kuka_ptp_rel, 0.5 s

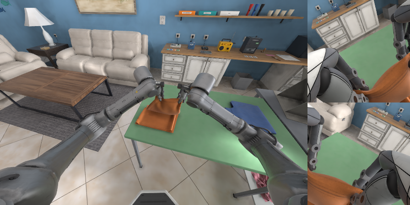R joints 39 41 -33 127 33 -98 74, 612 -171 204, 4 22 -97, 98 -17 0, 0, tips 17 42 134, 26 57 136, 6 57 136, -11 52 131. L joints 53 18 -41 107 36 -88 52, 641 -57 205, -8 -21 -97, -93 37 -1, 3, tips 16 -34 135, 26 -53 136, 7 -55 136, -11 -52 131. Torso joints 712. Base. Camera 132 -1 637, 73 -1 -68, -2 -100 0

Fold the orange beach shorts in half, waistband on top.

R: PTP_REL {A1 -0.11, A2 0.12, A3 0.09, A4 0.89, A5 -0.09, A6 -0.52, A7 0.34}
L: PTP_REL {A1 -0.12, A2 0.11, A3 0.00, A4 0.97, A5 -0.20, A6 -0.52, A7 0.41}
L: GRIP(0.0)
SET_base({forward 0.0, left 0.1, turn_left -0.01})
